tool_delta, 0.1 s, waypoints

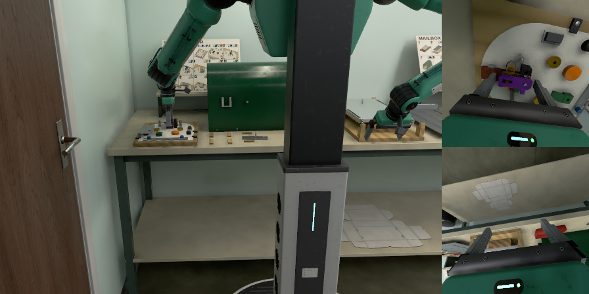R 589 438 1389, -1 81 59, -100 0 -2, 110. L -249 484 1812, 0 100 -1, 3 -1 -100, 84. Base. Camera 532, 0 32 95, 100 1 0

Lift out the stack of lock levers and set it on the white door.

R499500501 L500500504500500501500 B500500500
